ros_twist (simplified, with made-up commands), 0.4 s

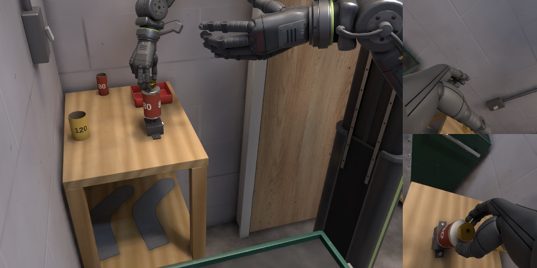R 413 -396 1021, -12 -11 -99, 74 65 -16, 41, tips 13 13 104, 20 66 105, 5 66 105, -8 33 54, -18 33 48. L 477 56 1325, 17 -98 2, -95 -16 28, 81, tips 13 10 103, 18 -89 104, 3 -89 105, -11 -90 102, -24 -88 86. Base. Camera 811 509 1474, -45 -71 -54, -85 53 0

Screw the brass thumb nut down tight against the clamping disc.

right_twist: {linear: {x: 0.000, y: 0.002, z: 0.001}, angular: {x: 0.01, y: 0.00, z: 2.17}}
right_gripper: {position: 0.041}
right_thumb: {thumb_x: 0.000, thumb_y: 0.000, thumb_z: 0.000}
right_index: {index_x: 0.000, index_y: 0.000, index_z: 0.000}
right_middle: {middle_x: 0.000, middle_y: 0.000, middle_z: 0.000}
right_ring: {ring_x: 0.000, ring_y: 0.000, ring_z: 0.000}
right_little: {little_x: -0.001, little_y: 0.000, little_z: 0.004}
left_twist: {linear: {x: 0.000, y: 0.000, z: 0.000}, angular: {x: 0.00, y: 0.00, z: 0.00}}
left_gripper: {position: 0.081}
left_thumb: {thumb_x: 0.000, thumb_y: 0.000, thumb_z: 0.000}
left_index: {index_x: 0.000, index_y: 0.000, index_z: 0.000}
left_middle: {middle_x: 0.000, middle_y: 0.000, middle_z: 0.000}
left_ring: {ring_x: 0.000, ring_y: 0.000, ring_z: 0.000}
left_little: {little_x: 0.000, little_y: 0.000, little_z: 0.000}
cmd_vel: {linear: {x: 0.000, y: 0.000}, angular: {z: 0.000}}
